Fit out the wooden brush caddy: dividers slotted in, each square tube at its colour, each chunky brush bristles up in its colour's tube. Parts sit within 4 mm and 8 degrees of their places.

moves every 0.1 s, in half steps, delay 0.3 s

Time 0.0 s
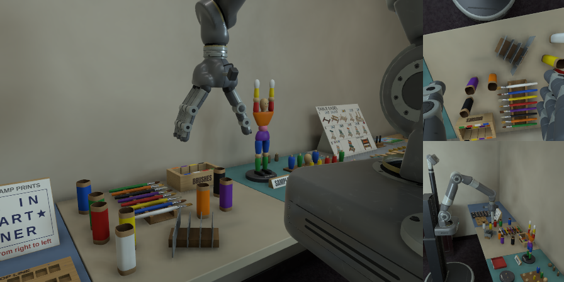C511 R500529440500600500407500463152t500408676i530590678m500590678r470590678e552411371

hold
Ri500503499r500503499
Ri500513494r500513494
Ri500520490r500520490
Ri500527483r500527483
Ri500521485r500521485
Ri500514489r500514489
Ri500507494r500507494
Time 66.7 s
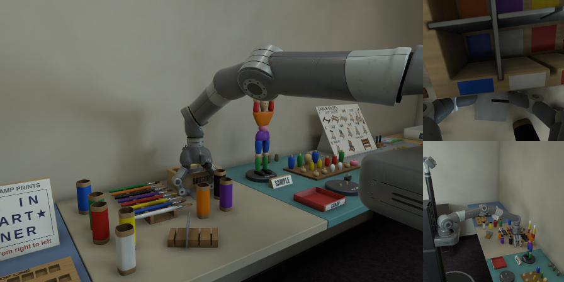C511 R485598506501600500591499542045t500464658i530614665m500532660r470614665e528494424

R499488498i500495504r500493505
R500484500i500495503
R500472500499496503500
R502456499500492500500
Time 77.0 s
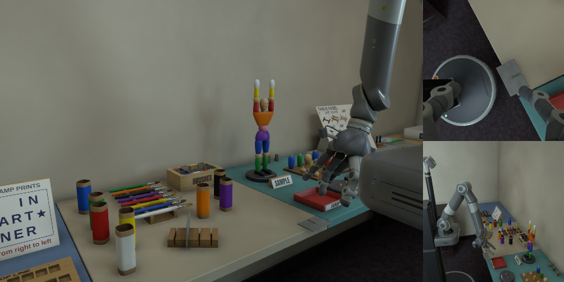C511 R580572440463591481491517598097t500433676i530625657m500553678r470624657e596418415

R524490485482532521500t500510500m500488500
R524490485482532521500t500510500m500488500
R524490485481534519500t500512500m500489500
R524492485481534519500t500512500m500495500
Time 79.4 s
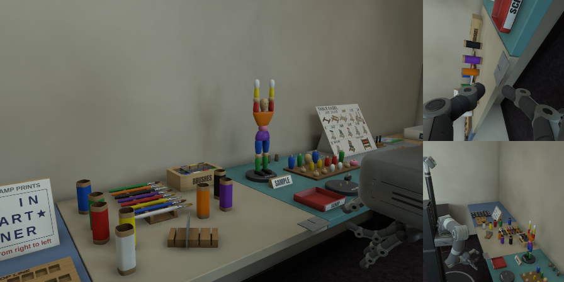C511 R592588434419527553529596494026t500474676i530624657m500524678r470619662e663479439

R483522518493514507500e491534513
R494508506
hold
hold
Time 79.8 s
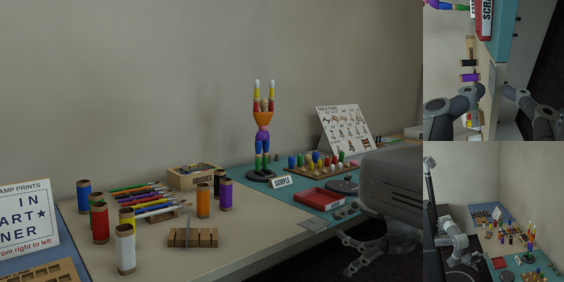C511 R587596439428525565516597480026t500474676i530625657m500524678r470619662e666494439

R498500501
R493504507
R484506512
R482506516
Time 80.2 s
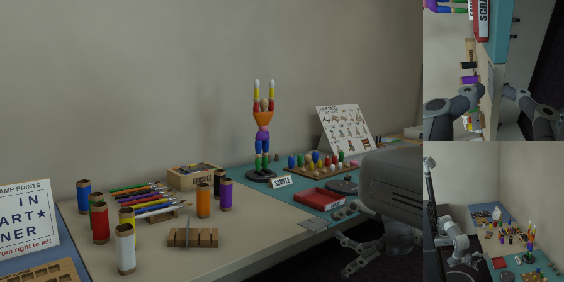C511 R587596439429525566515597479026t500474676i530625657m500524678r470619662e666496440

R482506516
R482506516
R484506515
R491504508
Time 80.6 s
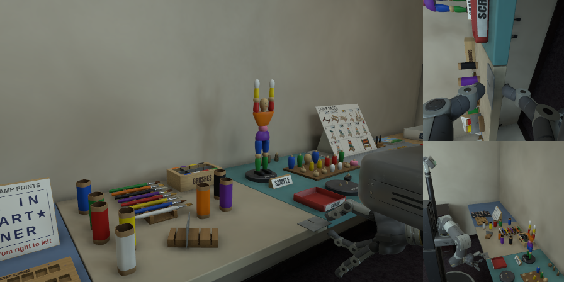C511 R584597442429525565515597479026t500474676i530625657m500524678r470619662e663497442

R497502502
hold
hold
Rt500505500m500495500
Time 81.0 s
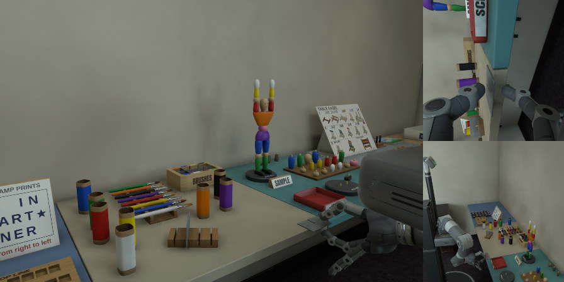C511 R581598445429525565515597479026t500474676i530625657m500524678r470619662e660498444

hold
Rt500505500m500495500
Rt500505500m500495500
Rt500505500m500495500
Rt500505500m500495500
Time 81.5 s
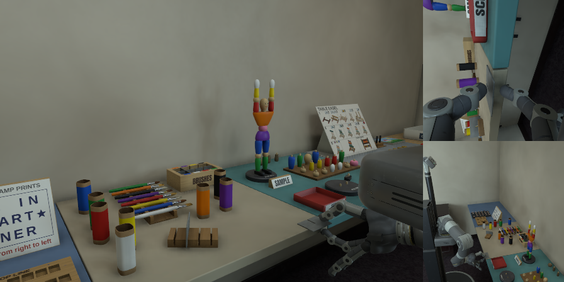C511 R581599445429525565515597479019t500478676i530625657m500520678r470619662e660498444

Rt500505500m500495500
Rt500505500m500495500
Rt500505500m500495500
Rt500505500m500494500
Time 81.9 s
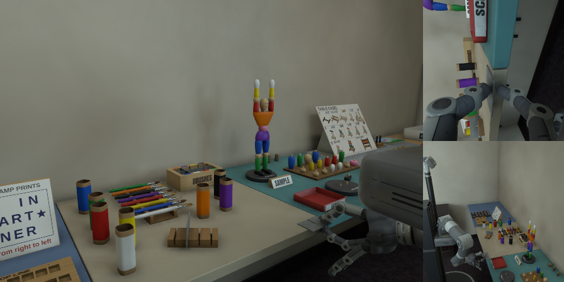C511 R581598445429525565515597479008t500483676i530625657m500514678r470619662e660498444

Rt500502499m500496498r500505495
Rt500504498i500497503m500492496r500503498
Rt500506497i500492507m500491495r500498502
Rt500507497i500491508m500491497r500494505
